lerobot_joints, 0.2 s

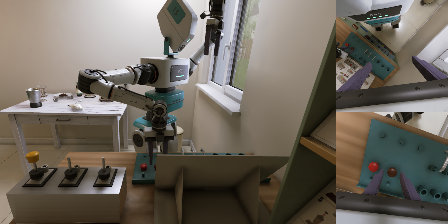R joints 63 91 -85 127 77 -72 79, 300 -391 56, 0 0 -100, 65 76 0, 51. L joints 144 13 -88 73 -40 115 -107, 320 40 546, 0 0 -100, 0 100 0, 128. Torso joints 393. Base. Camera 720 -933 539, -54 78 -33, 81 59 5
{"right_j1.pos": 63.0, "right_j2.pos": 90.6, "right_j3.pos": -85.2, "right_j4.pos": 126.5, "right_j5.pos": 76.7, "right_j6.pos": -72.2, "right_j7.pos": 78.7, "right_grip.pos": 40, "left_j1.pos": 144.1, "left_j2.pos": 12.9, "left_j3.pos": -88.4, "left_j4.pos": 73.4, "left_j5.pos": -39.7, "left_j6.pos": 114.5, "left_j7.pos": -107.0, "left_grip.pos": 100, "t1.pos": 392.9, "forward.pos": 0.0, "left.pos": 0.0, "turn_left.pos": 0.0}

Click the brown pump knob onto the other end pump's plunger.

{"right_j1.pos": 61.3, "right_j2.pos": 89.2, "right_j3.pos": -86.4, "right_j4.pos": 125.4, "right_j5.pos": 74.6, "right_j6.pos": -70.0, "right_j7.pos": 79.5, "right_grip.pos": 40, "left_j1.pos": 144.1, "left_j2.pos": 13.0, "left_j3.pos": -88.4, "left_j4.pos": 73.5, "left_j5.pos": -39.7, "left_j6.pos": 114.5, "left_j7.pos": -107.0, "left_grip.pos": 100, "t1.pos": 392.9, "forward.pos": -0.2, "left.pos": 0.0, "turn_left.pos": 0.0}
